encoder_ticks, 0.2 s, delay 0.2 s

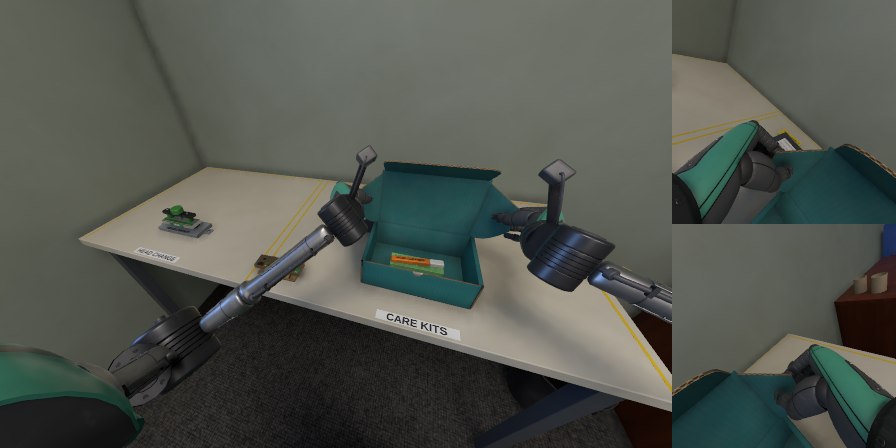R joints 71 53 -70 118 9 -75 149, 620 -167 994, 75 44 -49, 51 -86 1, 0, tips 14 37 123, 19 49 124, 3 52 126, -13 56 121, -27 48 110. L joints 41 26 -37 116 -11 -82 122, 617 122 999, 77 -42 -48, -49 -87 -1, 0, tips 14 -40 124, 17 -52 125, 4 -54 125, -12 -59 121, -28 -50 109. Torso joints 225. Base. Head 19 30. Camera 150 29 1288, 74 28 -62, 32 -95 -5
2850,2654,1247,3389,2151,1193,3744,0,14,37,123,19,49,124,3,52,126,-13,56,121,-27,48,110,2512,2347,1629,3372,1924,1119,3441,0,14,-40,124,17,-52,125,4,-54,125,-12,-59,121,-28,-50,109,225,0,0,2048,2263,2391

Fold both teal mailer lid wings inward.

2836,2487,1216,3359,2024,931,3839,0,18,61,113,19,38,118,5,40,120,-12,52,120,-27,48,110,2531,2210,1526,3309,1692,962,3556,0,18,-66,112,20,-34,117,5,-47,121,-13,-57,120,-28,-50,109,225,0,0,2048,2262,2391
